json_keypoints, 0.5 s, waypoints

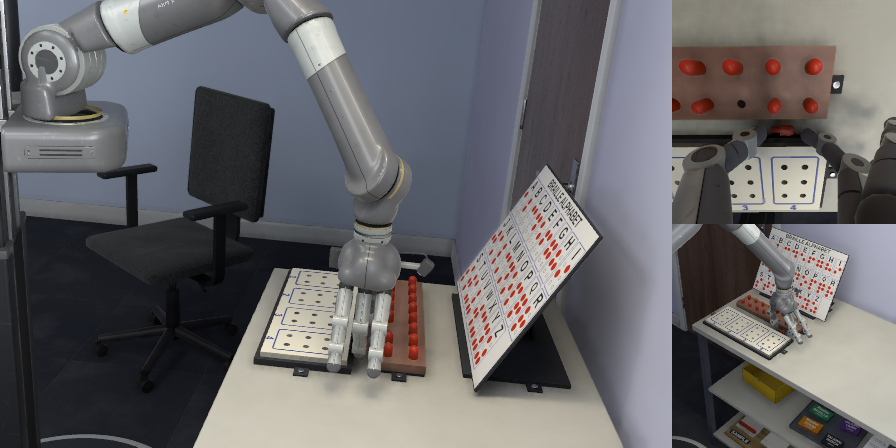R 546 -365 851, 0 0 -100, -38 -92 0, 46, tips 0 -36 176, 30 125 157, 0 34 178, -30 125 157. Camera 199 -1419 1426, 25 91 -32, 97 -24 7
{"arm": {"points": [546.6, -365.6, 971.3, 558.6, -334.9, 851.3, 533.5, -395.9, 851.3], "thumb": [0.0, -35.8, 175.9], "index": [30.3, 124.9, 156.8], "middle": [0.0, 33.5, 178.2], "ring": [-30.3, 124.9, 156.6]}}

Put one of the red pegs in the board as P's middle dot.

{"arm": {"points": [546.7, -364.6, 965.2, 557.2, -338.2, 845.2, 535.5, -390.9, 845.2], "thumb": [0.0, -30.8, 175.9], "index": [30.3, 124.5, 157.3], "middle": [0.0, 28.5, 178.2], "ring": [-30.3, 124.5, 157.3]}}
